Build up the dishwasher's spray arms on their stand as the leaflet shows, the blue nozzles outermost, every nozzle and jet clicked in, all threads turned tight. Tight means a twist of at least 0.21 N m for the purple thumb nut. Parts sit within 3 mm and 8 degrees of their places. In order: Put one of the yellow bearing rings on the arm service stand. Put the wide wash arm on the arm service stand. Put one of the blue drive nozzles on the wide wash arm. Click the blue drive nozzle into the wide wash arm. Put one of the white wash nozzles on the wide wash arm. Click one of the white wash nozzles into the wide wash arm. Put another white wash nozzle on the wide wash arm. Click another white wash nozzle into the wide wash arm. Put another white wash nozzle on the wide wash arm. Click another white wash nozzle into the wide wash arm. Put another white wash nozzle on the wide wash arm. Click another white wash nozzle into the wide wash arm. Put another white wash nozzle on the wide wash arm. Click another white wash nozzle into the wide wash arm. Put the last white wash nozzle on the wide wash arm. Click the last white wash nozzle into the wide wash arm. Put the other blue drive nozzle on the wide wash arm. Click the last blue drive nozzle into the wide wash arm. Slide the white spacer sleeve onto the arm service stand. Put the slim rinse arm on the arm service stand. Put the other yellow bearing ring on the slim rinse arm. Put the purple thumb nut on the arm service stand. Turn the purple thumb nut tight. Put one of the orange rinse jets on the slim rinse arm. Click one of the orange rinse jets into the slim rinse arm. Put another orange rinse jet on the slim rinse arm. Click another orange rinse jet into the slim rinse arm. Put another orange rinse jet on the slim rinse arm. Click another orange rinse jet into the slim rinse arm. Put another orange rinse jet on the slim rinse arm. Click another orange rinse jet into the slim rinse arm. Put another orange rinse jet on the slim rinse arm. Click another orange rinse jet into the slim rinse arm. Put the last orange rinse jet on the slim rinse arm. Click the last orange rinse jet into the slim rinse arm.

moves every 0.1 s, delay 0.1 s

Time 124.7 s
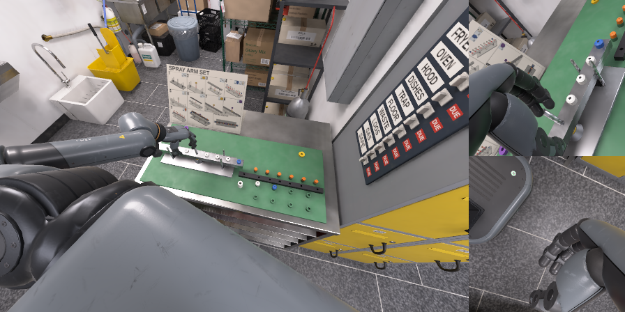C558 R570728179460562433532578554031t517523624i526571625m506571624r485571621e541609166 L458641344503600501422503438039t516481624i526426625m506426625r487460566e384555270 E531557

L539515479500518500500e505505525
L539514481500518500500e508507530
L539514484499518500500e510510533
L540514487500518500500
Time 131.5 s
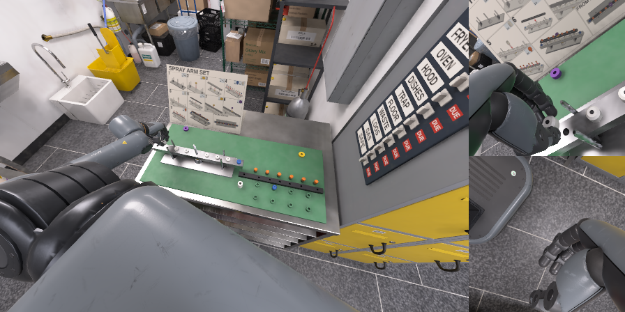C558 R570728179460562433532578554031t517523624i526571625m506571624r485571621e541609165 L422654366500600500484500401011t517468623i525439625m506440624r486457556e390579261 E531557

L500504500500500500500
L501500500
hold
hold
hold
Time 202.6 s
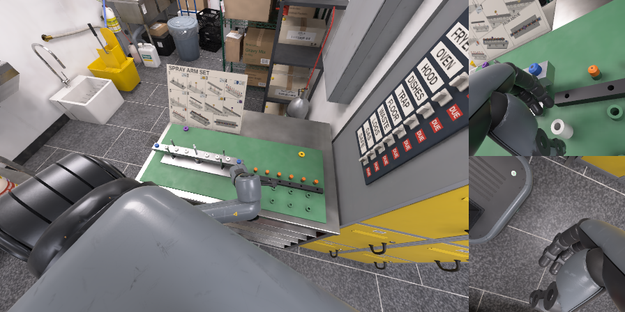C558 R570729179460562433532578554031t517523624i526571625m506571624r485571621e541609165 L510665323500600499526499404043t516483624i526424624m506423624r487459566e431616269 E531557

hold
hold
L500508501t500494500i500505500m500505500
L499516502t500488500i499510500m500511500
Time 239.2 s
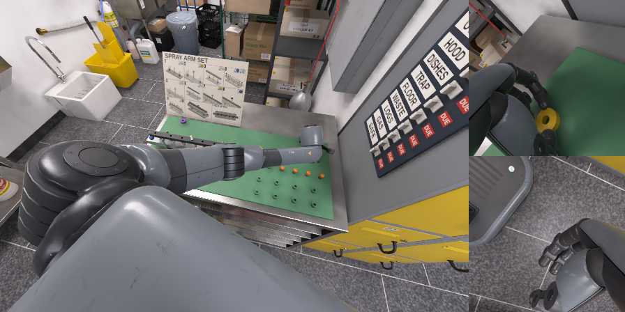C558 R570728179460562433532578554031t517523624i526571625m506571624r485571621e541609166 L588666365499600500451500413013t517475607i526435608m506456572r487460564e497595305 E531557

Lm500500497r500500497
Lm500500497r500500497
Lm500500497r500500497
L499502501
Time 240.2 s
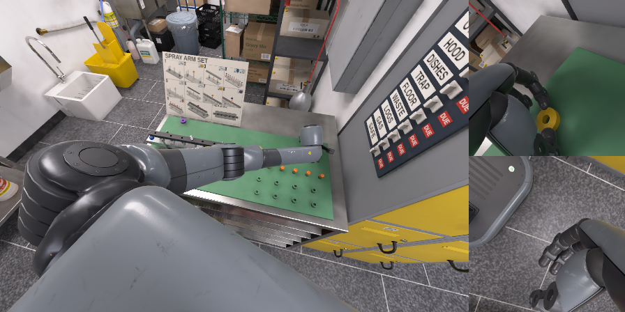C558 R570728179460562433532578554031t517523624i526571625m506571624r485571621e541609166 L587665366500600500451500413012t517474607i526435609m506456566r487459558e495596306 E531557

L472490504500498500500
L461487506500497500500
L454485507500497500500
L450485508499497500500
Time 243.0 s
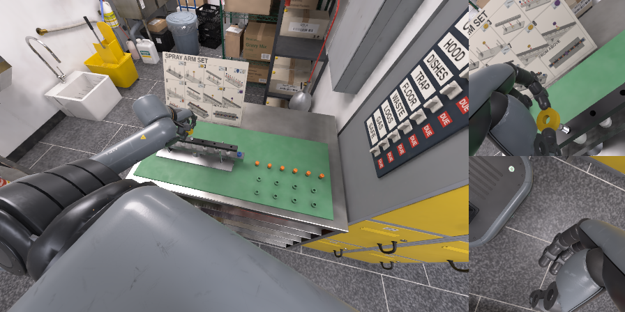C558 R570729179460562433532578554031t517523624i526571625m506571624r485571621e541609166 L458625357500600500477500403012t517474607i526435609m506456566r487459558e392584265 E531557

hold
hold
L500502500
L500504500499500500500
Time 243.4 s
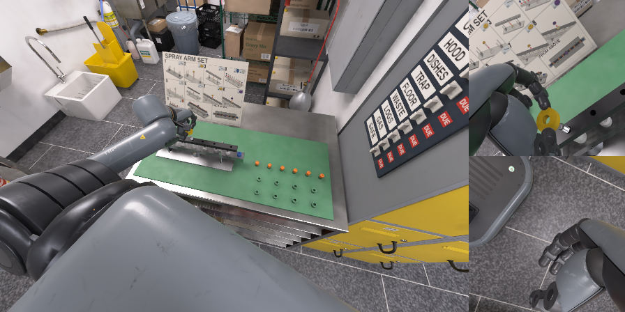C558 R570729179460562433532578554031t517523624i526571625m506571624r485571621e541609166 L458626357500600500477500403012t517474607i526435609m506456566r487459558e393584265 E531557

L501506500
L501506500
L500506499
L501505499
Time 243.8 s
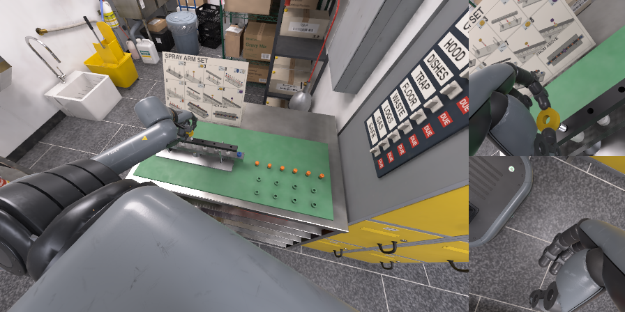C558 R570729179460562433532578554031t517523624i526571625m506571624r485571621e541609165 L458628357500600499477499403012t517474607i526435609m506456566r487459558e393585265 E531557

L501505499
L501505500
L500506500
L500506501499500500500
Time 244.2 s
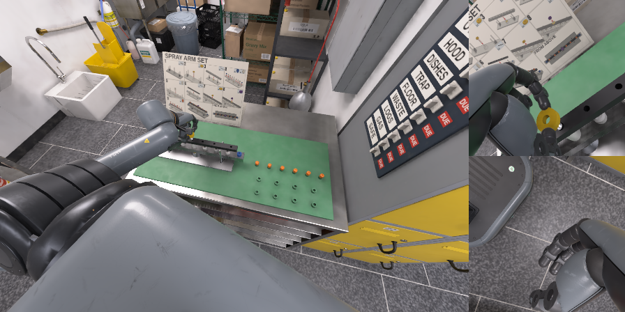C558 R570729179460562433532578554031t517523624i526571625m506571624r485571621e541609166 L458631357500600499477499403012t517474607i526435609m506456566r487459558e393586265 E531557

L499505502
L499504503
L500505502
L500505500
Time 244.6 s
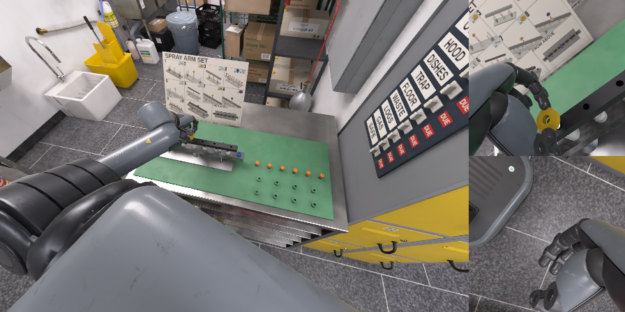C558 R570729179460562433532578554031t517523624i526571625m506571624r485571621e541609165 L458633358500600498477498403012t517474607i526435609m506456566r487459558e394586266 E531557

L500505499
L500506500
L500506500
L500506500
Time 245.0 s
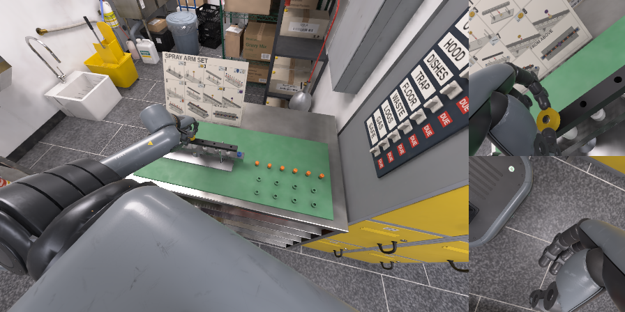C558 R570729179460562433532578554031t517523624i526571625m506571624r485571621e541609166 L458635358500600499477499403012t517474607i526435609m506456566r487459558e394587265 E531557

L500506500
L500505500
L500505499
L500500500
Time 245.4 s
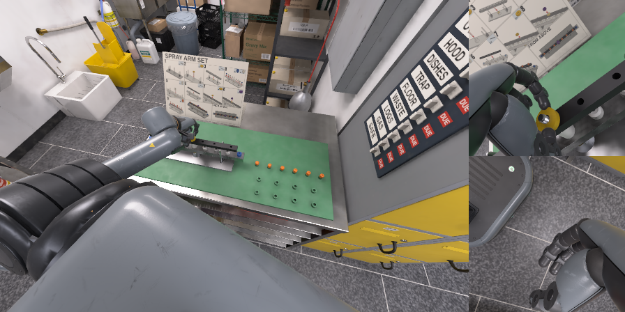C558 R570729179460562433532578554031t517523624i526571625m506571624r485571621e541609166 L458637358500600499477499403012t518474607i526435609m506456566r487459558e395588265 E531557

hold
hold
hold
hold
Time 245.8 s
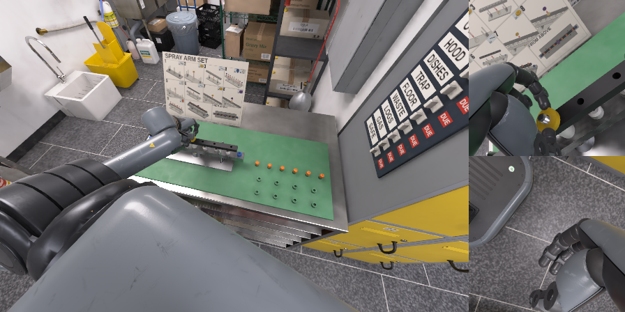C558 R570729179460562433532578554031t517523624i526571625m506571624r485571621e541609166 L458637358500600499477499403012t518474607i526435609m506456566r487459558e395588265 E531557

hold
Lt500499499i500504499r500499499
Lt500499500i500502500
Lt500501500i500499500r500501500
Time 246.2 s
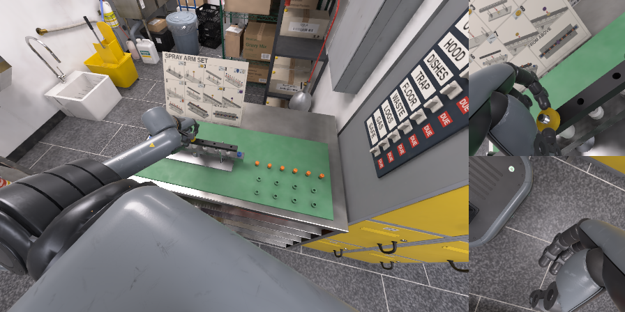C558 R570729179460562433532578554031t517523624i526571625m506571624r485571621e541609166 L458637358500600499477499403012t517474608i526435610m506456566r487458558e395588265 E531557

Lr500501501
Lt500502500i500498500
Lt500503500i500498500
Lt500505501i500496500
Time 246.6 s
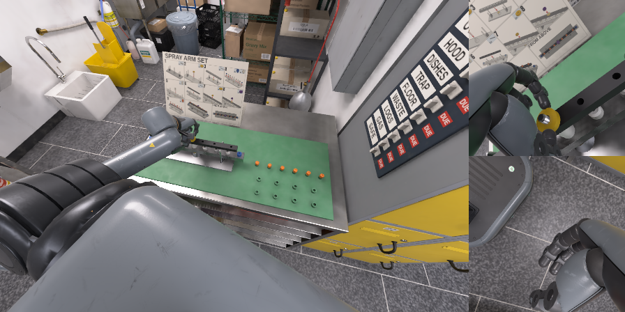C558 R570729179460562433532578554031t517523624i526571625m506571624r485571621e541609166 L458637358500600499477499403016t517476608i526432610m506456566r487459559e395588265 E531557

Lt500506500i500493499m500500504r500501503
Lt500504500m500500506r500501506
Lm500500506
Li500499500m500500505r500500504
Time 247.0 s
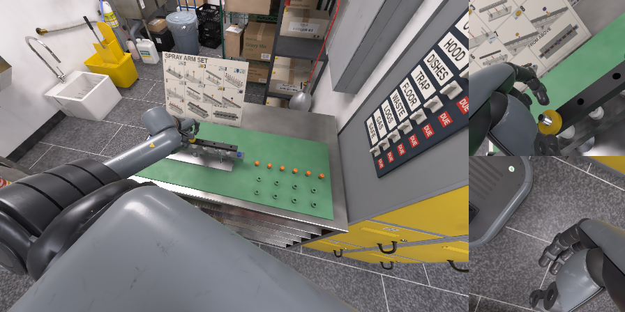C558 R570729179460562433532578554031t517523624i526571625m506571624r485571621e541609166 L458637358500600499477499403024t517482608i526426609m506456571r487460564e395588265 E531557

Lr500500503
Lm500500502
L500499500
Lm500500501
L500497499
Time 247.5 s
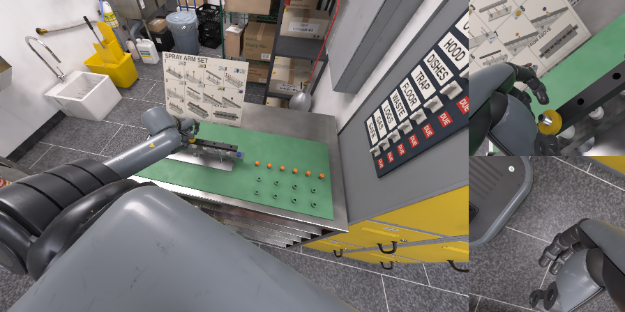C558 R570729179460562433532578554031t517523624i526571625m506571624r485571621e541609166 L458637358500600499477499403024t517482608i527426609m506456574r487460567e395588265 E531557

L500496499
L500496500
hold
hold
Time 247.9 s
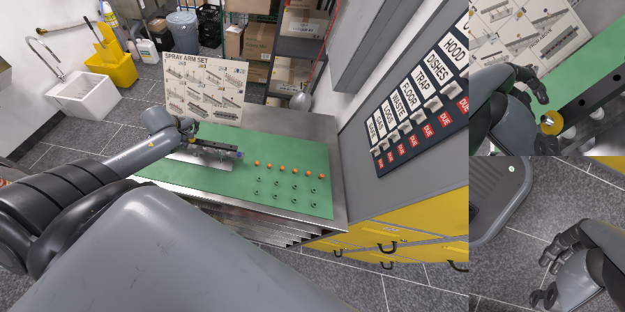C558 R570729179460562433532578554031t517523624i526571625m506571624r485571621e541609166 L458635357500600499477499403024t517482608i527426609m506456575r487460567e394587265 E531557

hold
R500497500e500497500 L500497500e500497500
R500489500e500489500 L500489500e500490500
R500481500e500482500 L500481500e500482500
R500477499e499478499 L500476500e500478500
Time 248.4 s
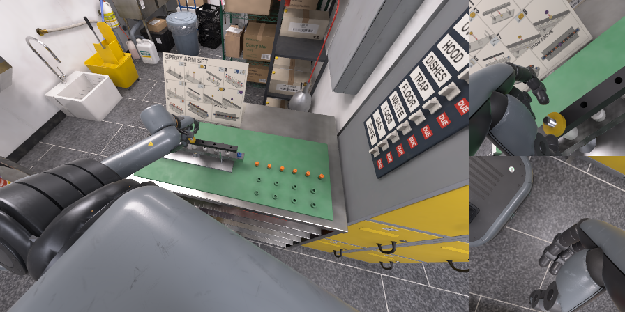C558 R570728179460562433532578554031t517523624i526571625m506571624r485571621e541607165 L458635357500600499477499403024t517482608i526426609m506456575r487460567e394586265 E531557

R500475499e498477498 L500475500e499477501
R500477500e499478498 L500477500e499478500
R500482501e502481501 L500482500e500480500
R500491501e503487504 L500491500e501486499
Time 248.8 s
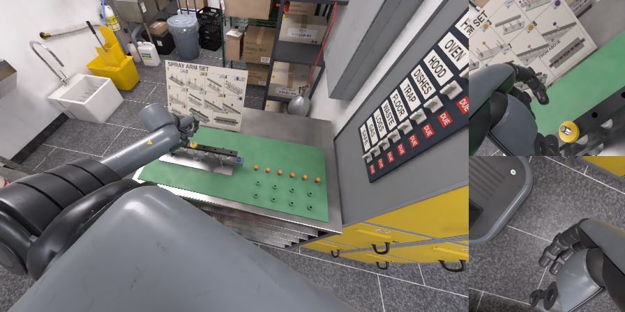C558 R570727179460562433532578554031t517523624i526571625m506571624r485571621e540607165 L458634358500600499477499403024t517482608i526426609m506456575r487460567e394586265 E531557

hold
R500500500
hold
hold
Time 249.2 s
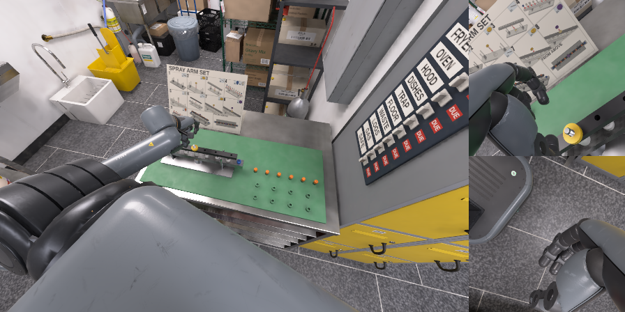C558 R570729179460562433532578554031t517523624i526571625m506571624r485571621e541609166 L458636358500600499477499403024t517482608i526426609m506456575r487460567e394587265 E531557

hold
Lt500500502i500498504m500500502
Lt500506509i501491512m500498516
Lt500517515i502479515m500484536
Lt500526512i502473509m500453545
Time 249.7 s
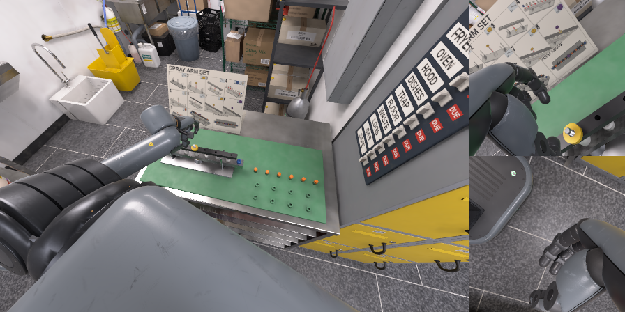C558 R570729179460562433532578554031t517523624i526571625m506571624r485571621e541609166 L458636358500600499477499403038t517489618i527414621m506454593r487460567e394587265 E531557

Lt500523505i502483503m500441532
Lm500458512
Lt500506498i500497499m500477500
hold
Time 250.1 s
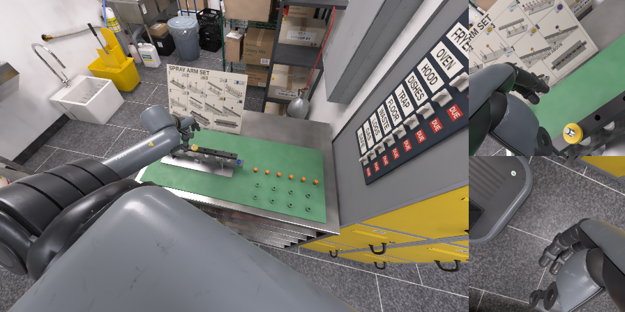C558 R570729179460562433532578554031t517523624i526571625m506571624r485571621e541609166 L458636358500600499477499403096t517511622i529396624m506398625r487460567e394587265 E531557

hold
hold
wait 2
Lt500498501i500502501m500501500
L498503504500497500500t500487502i499511501m500507500
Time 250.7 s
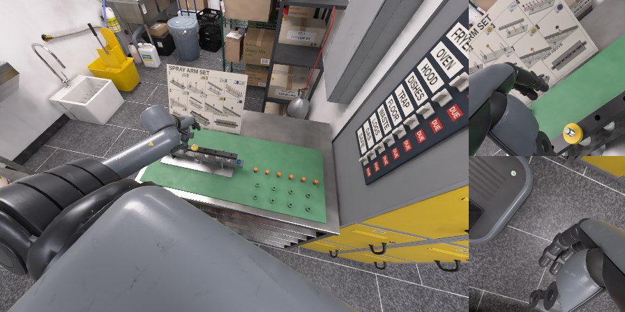C558 R570729179460562433532578554031t517523624i526571625m506571624r485571621e541609166 L458636358500600499477499403096t516513622i529394623m506393624r487460567e394587265 E531557

L496506510500494500500t500482502i498516501m500512500
L492511519501489500500i499513500m500513500
L489516526501485501500t500490500i499511500m500513500
L488519530500483501500i499511500m500513500
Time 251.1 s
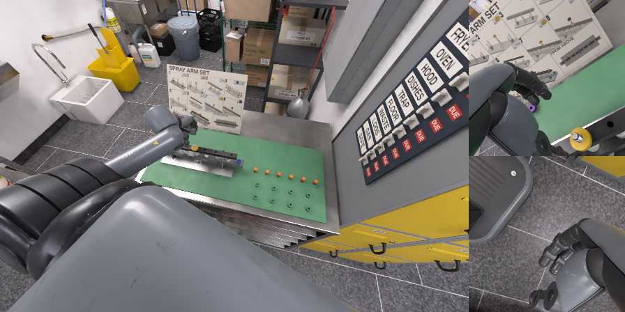C558 R570729179460562433532578554031t517523624i526571625m506571624r485571621e541609166 L455640365499600499492499400068t517495624i527411625m506408624r487460567e398592269 E531557

L487519531501482500500t500493500i499506500m500512500
L486519532501481500500i500505500m500505500
L486520531501482500500i500502500m500504500
L486519532501482500500t500501500i500501500m500501500
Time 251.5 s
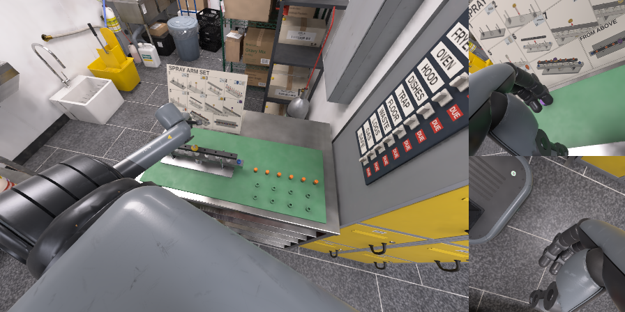C558 R570729179460562433532578554031t517523624i526571625m506571624r485571621e541609166 L449649379500600499520499402053t517488624i527419625m506418624r487460567e407600277 E531557

L486519532501481501500t500497500i500502500m500503500r500500499
L487520532501481501500t500499500i500501500m500501500r500499500
L486520532501481501500t500498500i500502500m500501500r500499500e523507526
L486519531501482500500i500499500r500500501
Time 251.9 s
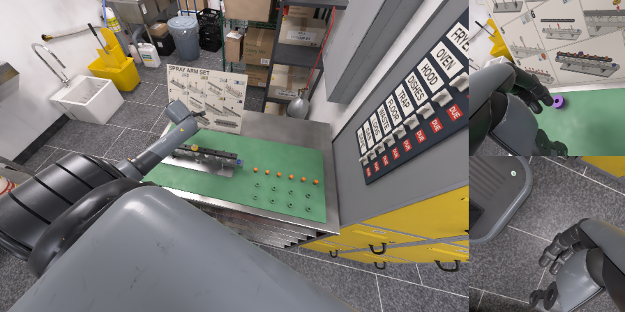C558 R570729179460562433532578554031t517523624i526571625m506571624r485571621e541609165 L444658392500600499546499411050t517487624i526421625m506420624r487459566e418605288 E531557

L486519531501482500500i500499500
L487518530502482500500
L488516528502484501500
L491513521501488501500
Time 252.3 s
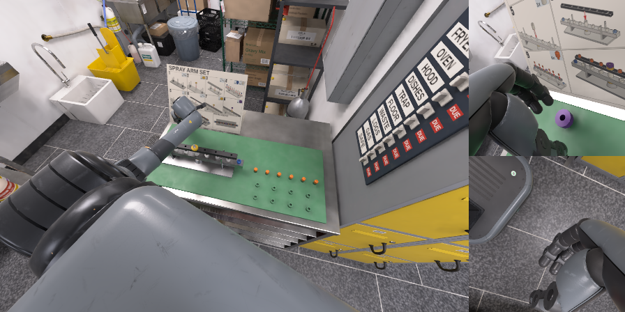C558 R570728179460562433532578554031t517523624i526571625m506571624r485571621e541609165 L438666405500600500567500426050t517487624i527420625m506420624r487460567e430605300 E531557

L493508514501492501500
L496504506501496500500
hold
hold
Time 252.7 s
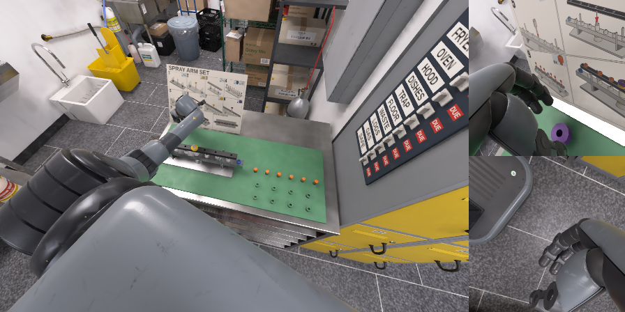C558 R570729179460562433532578554031t517523624i526571625m506571624r485571621e541609165 L437668409500600500573500431050t517487624i527420625m506420624r487460567e434604304 E531557

hold
L499508499t500497500i500503500m500502500
L499517497t500492500i499508500m500508500
L499520497t500488500i499512500m500512500
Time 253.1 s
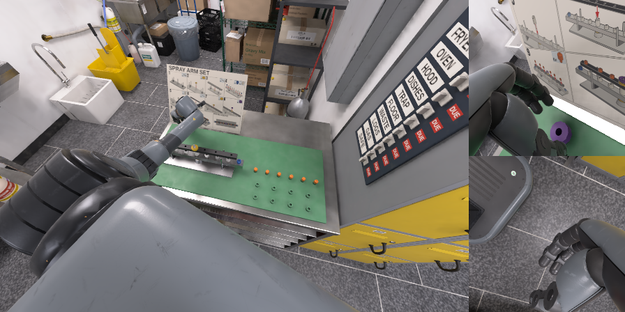C558 R570729179460562433532578554031t517523624i526571625m506571624r485571621e541609165 L436672408500600500573500431044t517484624i526423625m506423624r487460567e434605304 E531557

L499518499t500489500i499512500m500512500
L500512500t500497499i500502500m500501500
Lt501487497i500506499m500506498r500500498
Lt500497500i500501500m500503500r500500499
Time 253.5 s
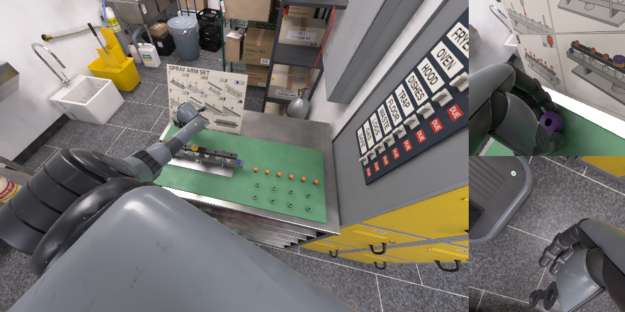C558 R570729179460562433532578554031t517523624i526571625m506571624r485571621e541609165 L436677408500600500573500431025t517473623i525432625m506432624r487460567e436605305 E531557

Lt500502500i500501500m500501500
Lt501491498i499507498m500503499r500500499
Lt502480494i499511497m500507497r500500497
Lt502484496i499508498m500506498
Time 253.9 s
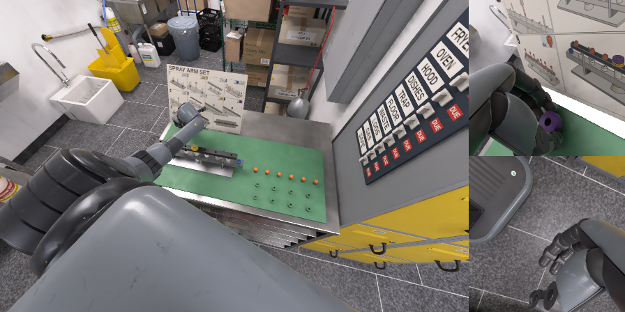C558 R570729179460562433532578554031t517523624i526571625m506571624r485571621e541609166 L436677408500600500573500431021t517472623i525433624m506435624r487460565e436605305 E531557

Lt502484495i499509497r500500497
Lm500506497r500500497
L500499499t502483495i499511497m500508497
L500495498r500500497
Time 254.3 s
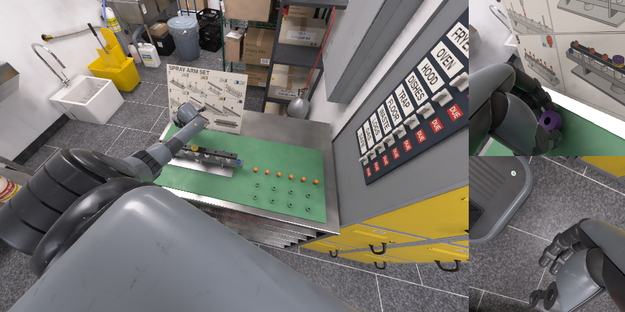C558 R570729179460562433532578554031t517523624i526571625m506571624r485571621e541609165 L436677408500600500573500431020t517471623i525433624m506435623r487460561e436605304 E531557

L501491497500501500500
L504488492500505500500t502482495r500499497
L507487484499509500500
L511483477499513500500e473502475
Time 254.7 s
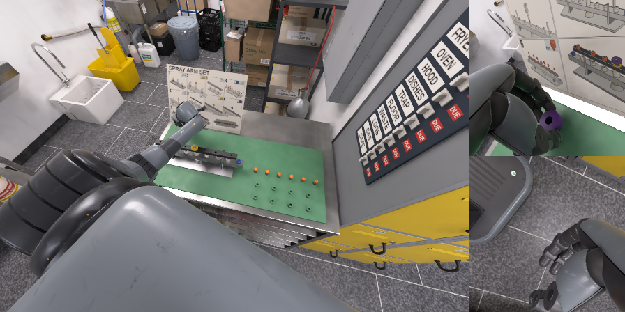C558 R570728179460562433532578553031t517523624i526571625m506571624r485571621e541609165 L438672404500600500568500426019t516471623i525433624m506437623r487459558e431607299 E531557

L513479472500516500500t503481494i499513497r500499499
L514477470500518500500t503480494m500507498
L514477470499518500500r500499499
L514477470499518500500t503482494i499512496m500506498
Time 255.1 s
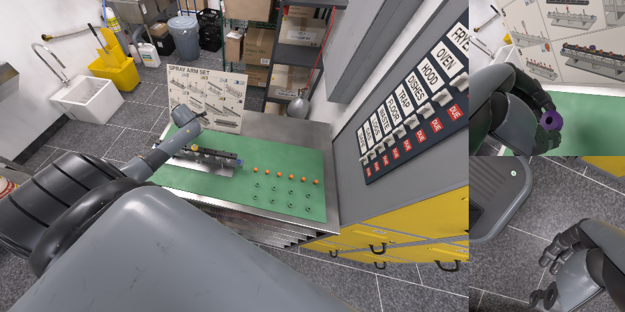C558 R570728179460562433532578554031t517523624i526571625m506571624r485571621e541609166 L444662392499600501547501412019t516470623i525433625m506437623r487458557e419606287 E531557

L514477470499518500500t503485495i499511497m500505498
L514478470499518500500t503487496i499509497m500504498
L514477470499518500500t503488497m500503499
L515477470499518499500e476482482
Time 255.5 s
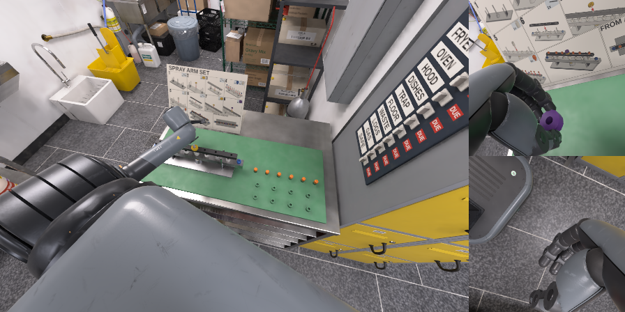C558 R570728179460562433532578554031t517523624i526571625m506571624r485571621e541609165 L449652379499600501522501403020t517471623i525433625m506437623r486457556e408601277 E531557

L515477470499518499500t502486496i499510497
L514477470499518500500t502485496m500504499
L514478471499518500500
L513479472499517500500t502484495i499511497
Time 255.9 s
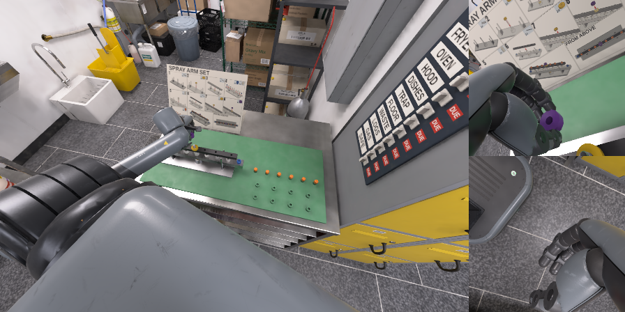C558 R570729179460562433532578554031t517523624i526571625m506571624r485571621e541609166 L455642366499600501496501400020t517471623i525433624m506437624r486457556e399593269 E531557

L512480475499515500500
L509485481499511499500
L506491487499508499500t502485496
L503496494t502488497i499509498m500503499
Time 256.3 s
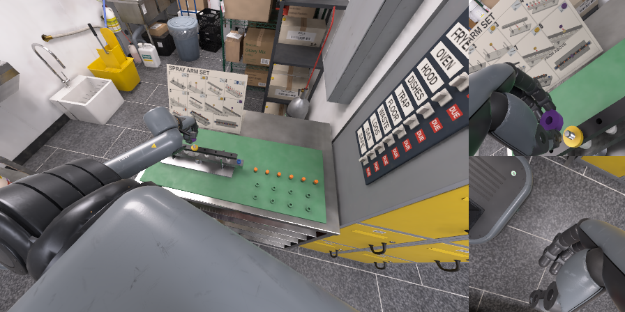C558 R570729179460562433532578554031t517523624i526571625m506571624r485571621e541609166 L459636357500600500478500402020t516471623i525433624m506436624r486457556e394587265 E531557

L501499499500501500500t502491497i499508498m500502499
hold
Lt502491498
Lt502488497i499509498m500503499
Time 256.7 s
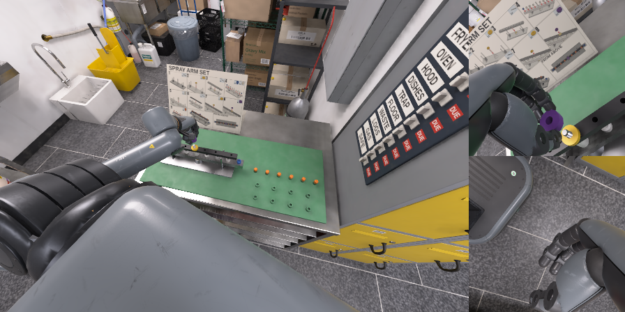C558 R570729179460562433532578554031t517523624i526571625m506571624r485571621e541609165 L459635357500600500477500403020t517472623i525433625m506436624r486457556e394587265 E531557

L500502500t502487497i499510498
L499504499t502486496m500504499
L499505499500500499500
L499506499t502487497m500503499
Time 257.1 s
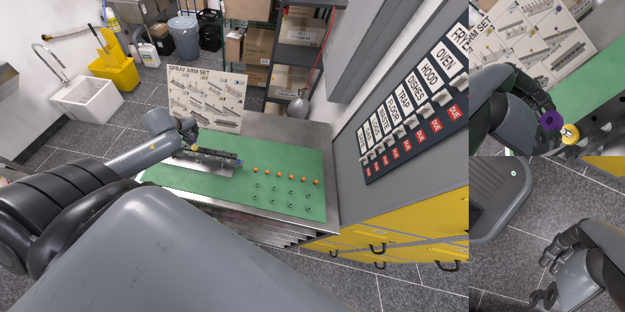C558 R570729179460562433532578554031t517523624i526571625m506571624r485571621e541609165 L459637357500600500477500403020t517471623i525433625m506437624r486457556e394587264 E531557

L499506499t502489497
L499505500500500499500i499509497m500502499
L499505500t501490498
L499506499i499508498
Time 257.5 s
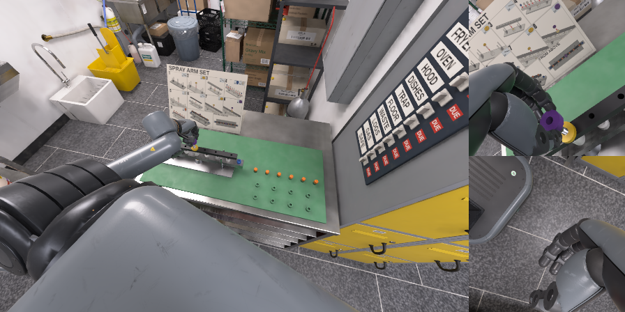C558 R570729179460562433532578554031t517523624i526571625m506571624r485571621e541609166 L459639357501600500477500403020t517472623i525433625m506437624r486457556e395588263 E531557

L499506499501500499500
L500505499t502489497
L499505500
L499505502
